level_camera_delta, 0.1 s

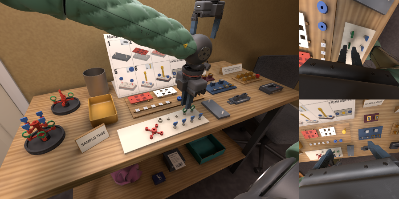R 224 125 622, 0 100 0, 88 0 48, 110. L 142 330 426, 0 100 0, 42 0 -91, 16. Camera 391, 0 59 81, 100 0 0

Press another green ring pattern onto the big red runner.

R501500499500500500500 L501502499500500500500
